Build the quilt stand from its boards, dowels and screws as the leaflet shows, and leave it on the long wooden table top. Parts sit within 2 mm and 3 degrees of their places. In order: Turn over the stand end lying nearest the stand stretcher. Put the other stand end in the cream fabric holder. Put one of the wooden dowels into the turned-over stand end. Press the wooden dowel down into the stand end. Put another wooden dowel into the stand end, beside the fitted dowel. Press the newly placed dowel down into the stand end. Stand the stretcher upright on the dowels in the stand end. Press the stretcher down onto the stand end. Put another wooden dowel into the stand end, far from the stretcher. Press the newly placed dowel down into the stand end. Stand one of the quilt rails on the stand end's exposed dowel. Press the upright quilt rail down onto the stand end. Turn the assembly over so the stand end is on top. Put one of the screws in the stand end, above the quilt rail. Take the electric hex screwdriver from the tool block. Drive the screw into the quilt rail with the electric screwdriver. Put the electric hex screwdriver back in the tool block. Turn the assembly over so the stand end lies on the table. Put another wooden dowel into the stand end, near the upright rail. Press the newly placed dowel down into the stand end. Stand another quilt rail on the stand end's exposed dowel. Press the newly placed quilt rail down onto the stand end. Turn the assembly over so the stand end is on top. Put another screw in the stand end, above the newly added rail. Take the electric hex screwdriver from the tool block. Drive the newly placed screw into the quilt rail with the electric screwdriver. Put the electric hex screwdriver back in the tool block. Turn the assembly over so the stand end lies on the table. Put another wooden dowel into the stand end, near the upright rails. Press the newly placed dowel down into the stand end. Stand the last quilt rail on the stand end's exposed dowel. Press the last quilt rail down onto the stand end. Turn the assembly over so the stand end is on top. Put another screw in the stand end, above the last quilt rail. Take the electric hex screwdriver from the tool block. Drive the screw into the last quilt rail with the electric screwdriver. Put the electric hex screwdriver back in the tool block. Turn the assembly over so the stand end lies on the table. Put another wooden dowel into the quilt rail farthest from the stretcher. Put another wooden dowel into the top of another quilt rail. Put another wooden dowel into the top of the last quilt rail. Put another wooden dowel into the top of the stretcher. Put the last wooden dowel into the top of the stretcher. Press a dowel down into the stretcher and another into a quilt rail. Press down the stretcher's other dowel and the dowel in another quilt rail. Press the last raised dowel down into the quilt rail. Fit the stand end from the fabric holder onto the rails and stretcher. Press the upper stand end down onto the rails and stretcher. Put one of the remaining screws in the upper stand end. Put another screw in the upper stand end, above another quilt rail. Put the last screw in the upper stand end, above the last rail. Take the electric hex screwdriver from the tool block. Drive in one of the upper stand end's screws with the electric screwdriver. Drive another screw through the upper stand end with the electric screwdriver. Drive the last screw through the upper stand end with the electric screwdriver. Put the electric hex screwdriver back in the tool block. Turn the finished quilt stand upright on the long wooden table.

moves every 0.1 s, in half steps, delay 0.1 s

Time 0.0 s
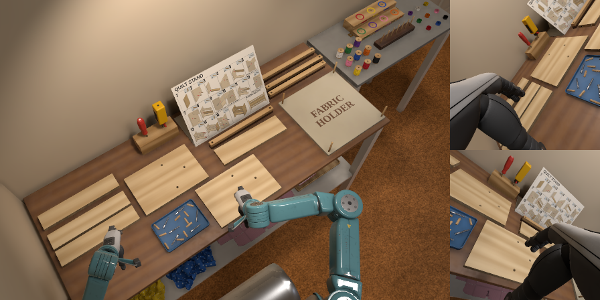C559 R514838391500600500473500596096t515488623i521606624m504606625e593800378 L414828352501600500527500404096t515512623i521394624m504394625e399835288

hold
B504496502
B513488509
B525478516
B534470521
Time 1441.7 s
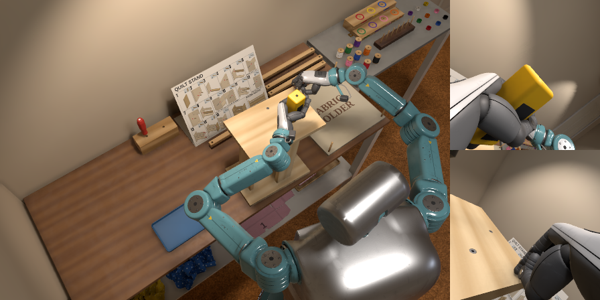C559 R564797489450587498417452528000t521544580i518543622m506544575e659785440 L564759452583493555555500417000t519461619i521448622m505459619e482798377

hold
L503532512
L503534512
hold
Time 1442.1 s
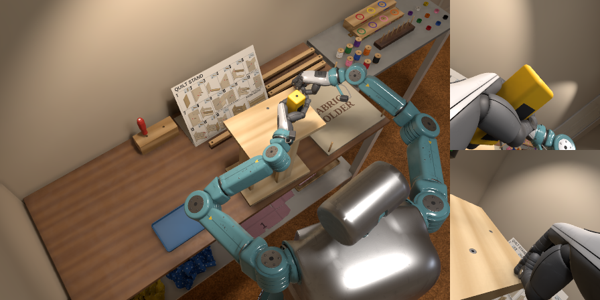C559 R564797489450587498417452528000t521544580i518543622m506544575e659785440 L565759452583493556556501417000t519461619i521448622m505459619e483798377

hold
L499524514499498492500e516542495
L497514514501486492500e535552509
L497508514501480492500e541544516
Ri502491496 L493502513503478492500e537526517
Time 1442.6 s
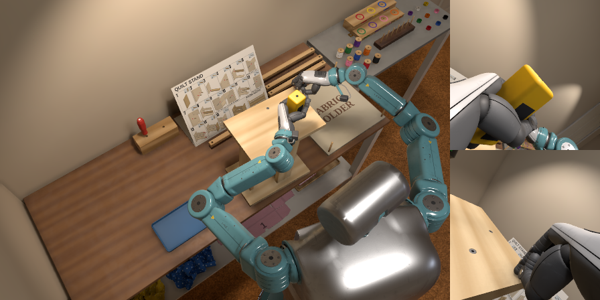C559 R564797489450586498417452528000t521544580i518542622m506544575e659785440 L564759453578493562563500422000t519461619i521448622m505459619e488803381

L495498512503484494500e523514510
L497494508e512504505
L499484506e505494506
Ri502493496 L500474504e501486508
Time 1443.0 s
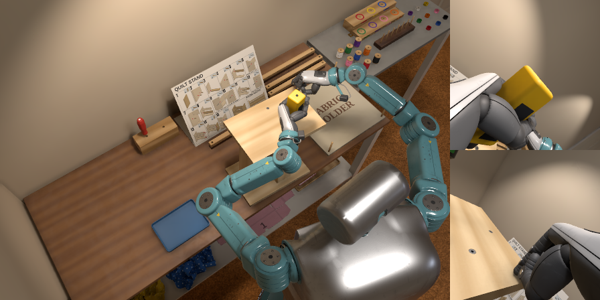C559 R564797489450587498417452528000t521544580i518541622m506544575e659785440 L563759454572492569569498428000t517461619i520448622m505459619e491804382

L502478504e501486508
Ri501494497 Le500496502
L499502506
hold
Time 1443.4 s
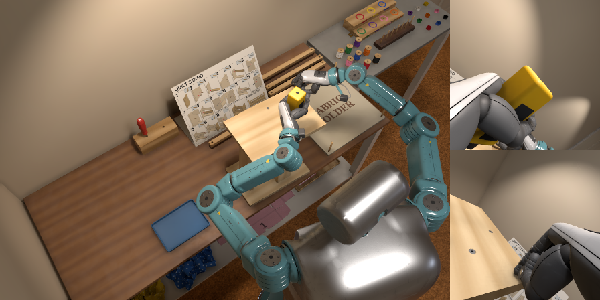C559 R564797490450587498417453528000t521544580i519541622m506544575e659785440 L563755454572490569569499428000t518461619i520448622m505459619e492802383

hold
hold
Ri500493496
Ri499495497 L496502504
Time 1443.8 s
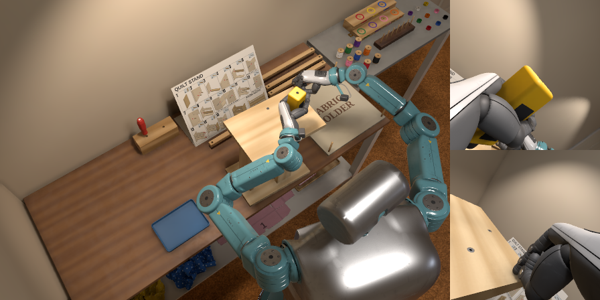C559 R564797490450587497417452528000t521544580i519541622m506544575e659785440 L563755454572490569569499428000t518461619i520448622m505459619e492802383

Ri500494497
Ri502493497
hold
Ri501494497
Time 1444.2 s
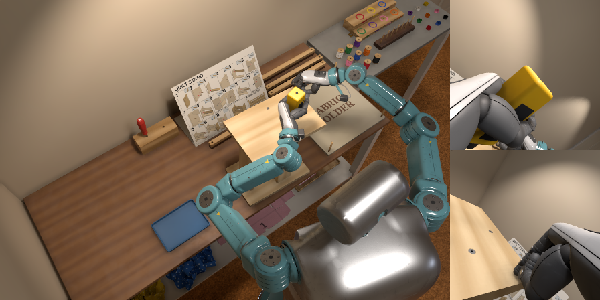C559 R564797489450587497416453528000t521544580i518541622m506544575e659785440 L563755454572490569569499428000t518461619i520448622m505459619e491802383

Ri501495497
R500536504
R498524500i499497498 Lt504477489
R500514500 L499502506
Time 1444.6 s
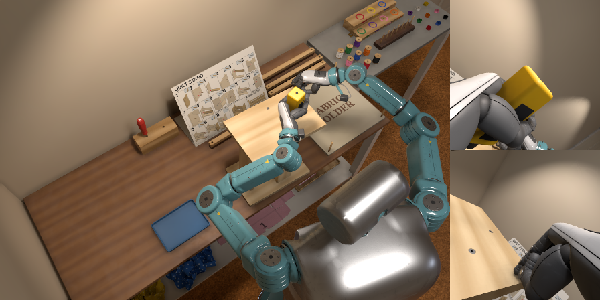C559 R564797489451587497416453528000t521544580i518542622m506544575e659784440 L563755454572490569569499428000t518461619i520448622m505459619e491802383

R502506500
R502488500
R502458500
R498450498i498502501
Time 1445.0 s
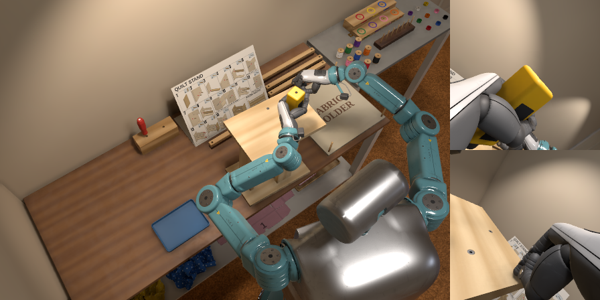C559 R564793489452588496415455528000t521544580i519539621m506544575e659782441 L563755455572490569569499428000t518461619i520448622m505459619e491802383

R498472498i498506503
R500494500i499507503
Ri499505502
hold
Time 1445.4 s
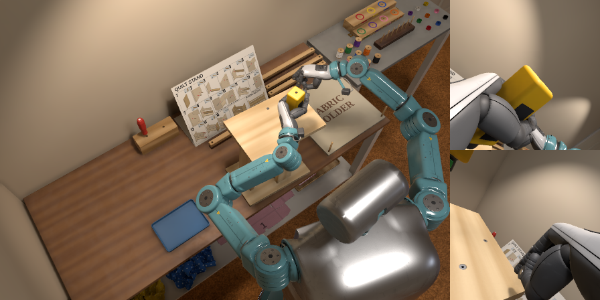C559 R564790489452588496415455528000t521544580i518546624m506544575e658779441 L563755455572490569569499428000t518461619i520448622m505459619e491802383

R500498500 L500498500500502500500
R500488500 L496482502500506496500
R500476500 L490466503501508494500
R502466498504498500500 L474458498e476474494
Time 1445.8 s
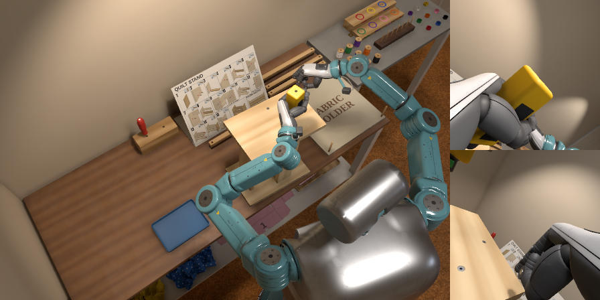C559 R564787489452588496415455528000t521544580i517548624m506544575e658778441 L562752455574488566567497426000t518461619i520448622m505459619e490801383

R506462499508496501500 L453462492498500498500e463472483
R510468499514494499500 L423474483498496500500e445480461
R516482497518492498500 L401488480498496502500e429490438
R518492498524490498500 L391496479498496502500e426494423
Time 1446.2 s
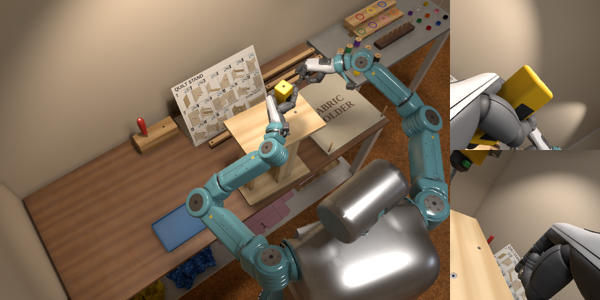C559 R566781489453588503414453520000t521544580i517548624m506544575e659775441 L547746452573488568568496426000t518461619i520448622m505459619e480797375

R520494498526490500500 L389496478498494502500e431492418
R522496498526490500500 L392496477e437490412
R522498498524490498500 L392496477498496502500e442488409
R520498496524490498500 L389496478500494502500e452482410
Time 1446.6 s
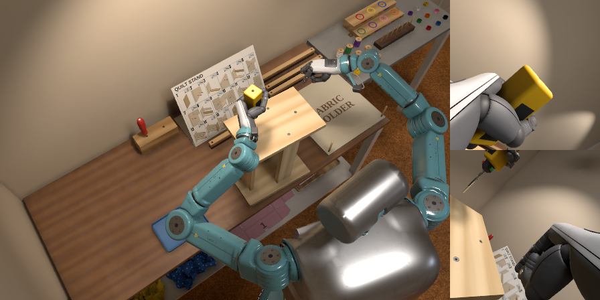C559 R571780489453586517413451503000t521544580i517548624m506544575e664777440 L521746447570489570570496429000t518461619i520448622m505459619e467795357

R520498498524490498500 L389496478498494502500e458478408
R522498498524488500500 L391496479498494502500e466474409
R522498498526488500500 L392496477498494502500e473472411
R522498498526490498500 L391496479498494502500e479468414
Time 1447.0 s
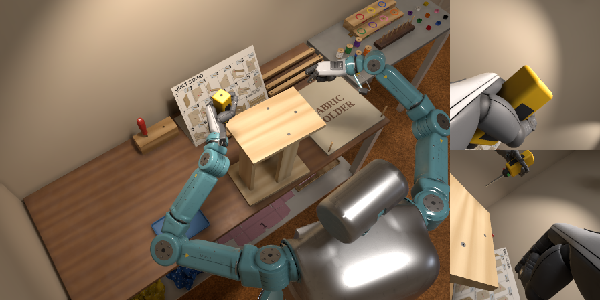C559 R575779489451583527413452489000t521544580i517548624m506544575e668779438 L501745443568490573573497432000t518461619i520448622m505459619e459790338

R522498498524490498500 L391498479498494502500
R522498498524490498500 L389498478498494502500
R520500498524490498500 L389498478498494502500
R520498498526490500500 L392494477498494502500
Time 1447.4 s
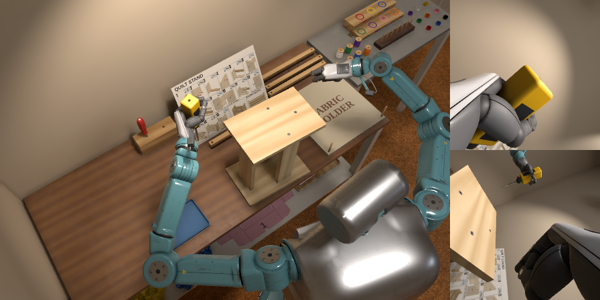C559 R580778489449576540414457473000t521544580i517548624m506544575e672780437 L475744438564491576576497435000t518461619i520448622m505459619e457784323

R520498498524490500500 L394496477
R520498500522490498500 L407496480498496502500
R516500499518492498500 L425496484
R512500499512494499500 L449498490498498502500
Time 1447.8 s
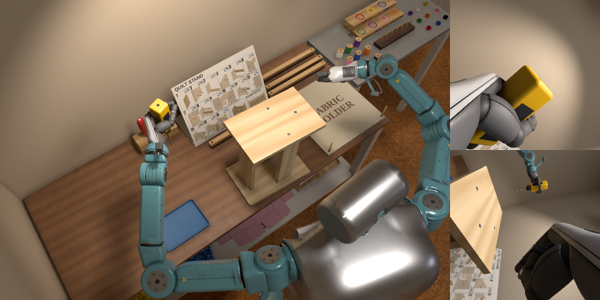C559 R583778489447570548416463461000t521544580i517548624m506544575e676782435 L456744434563492578578496437000t518461619i520448622m505459619e457781318

R508500499506496501500 L466500493500498502500
R504500500504498500500 L484498497t504477489
hold
R500500500
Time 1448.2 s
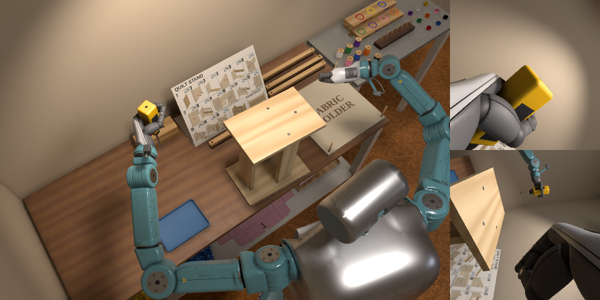C559 R584777489446569549416464459000t521544580i517548624m506544575e676782435 L453744434562492578578497438000t519461619i520448622m505459619e457782318

hold
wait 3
L502498496498500500500
hold
L502498496
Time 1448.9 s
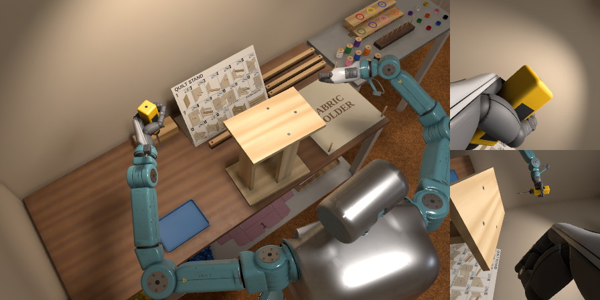C559 R584778489447569549416464459000t521544580i517548624m506544575e676782435 L454744434562492578578497438000t519461619i520448622m505459619e457781318

hold
hold
hold
B504497500
B514491499
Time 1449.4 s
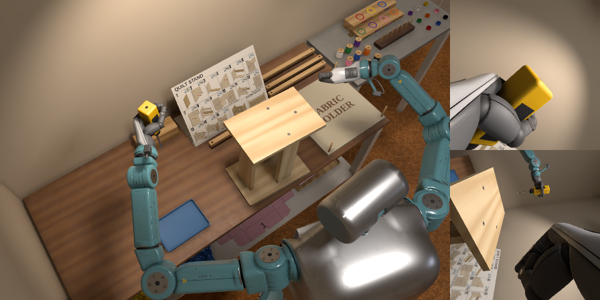C559 R584777490447569549416464459000t521544580i517548624m506544575e677782436 L454743433562492578578497438000t519461619i520448622m505459619e458781318

B527483499
B538477498
B545472498
B547470498
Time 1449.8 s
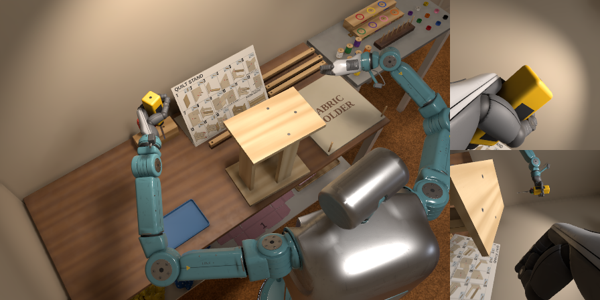C559 R588778504447569549416464460000t521544580i517548624m506544575e681782452 L457744449562492578578496437000t519461619i520448622m505459619e461781336

B545472498
B538477498
B527483499
B513491500
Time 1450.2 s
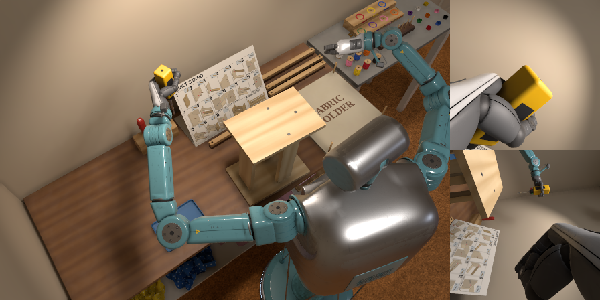C559 R593778526447569549416464460000t521544580i517548624m506544575e685782472 L463744472563492577577496437000t519461619i520448622m505459619e465781356

hold
hold
L498498496
hold
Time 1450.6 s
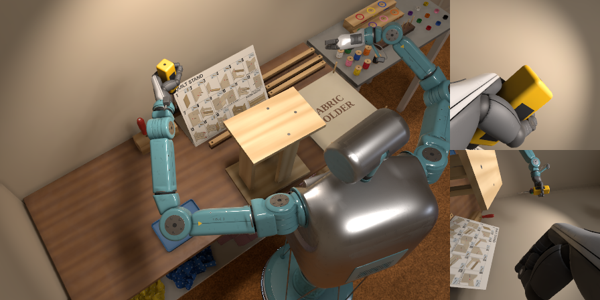C559 R594777527447569550416464460000t521544580i517548624m506544575e686782472 L463743472563492577577497437000t519461619i520448622m505459619e466781357

R502502504
hold
hold
hold
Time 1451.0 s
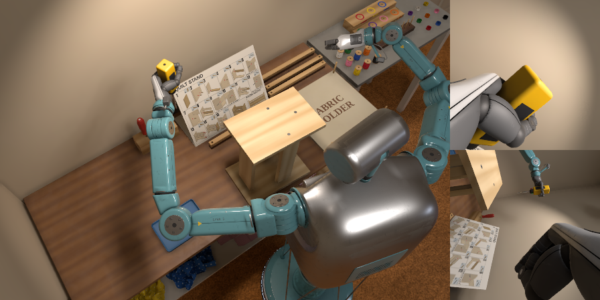C559 R594777527447569550416464460000t521544580i517548624m506544575e686782472 L463743473563492577577497437000t519461619i520448622m505459619e465781357

hold
hold
hold
R500508500e500508502 L500508500e500512504
